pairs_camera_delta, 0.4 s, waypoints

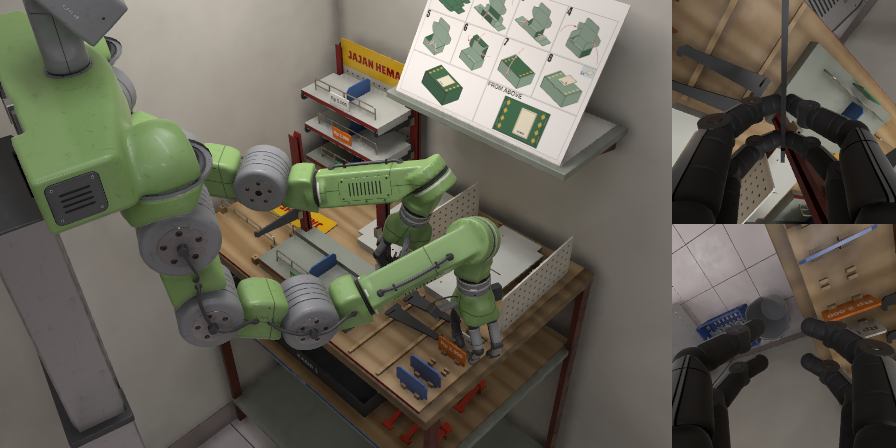R 263 232 1389, 12 81 57, -32 -51 80, 30, tips 19 -23 146, 18 23 146, -18 23 147, -18 -23 146. L 116 87 1507, -21 67 71, -95 -30 0, 0, tips 19 6 146, 18 -7 146, -18 -7 146, -18 6 145. Base. Camera 2062, -6 -76 -64

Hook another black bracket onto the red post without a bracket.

R: position x=+10 y=-7 z=+8 rotation rx=+3.7 ry=-1.1 rz=+3.3 grip=+1 thumb thumb_x=+0 thumb_y=+0 thumb_z=+0 index index_x=+0 index_y=+1 index_z=+0 middle middle_x=+0 middle_y=+0 middle_z=+0 ring ring_x=+0 ring_y=+0 ring_z=+0 | L: position x=-32 y=-6 z=+7 rotation rx=-1.5 ry=+21.8 rz=+6.1 thumb thumb_x=+0 thumb_y=-25 thumb_z=-16 index index_x=+0 index_y=+36 index_z=-25 middle middle_x=+0 middle_y=+34 middle_z=-24 ring ring_x=+0 ring_y=-32 ring_z=-21 | base forward=+0 left=+0 turn_left=+0.0
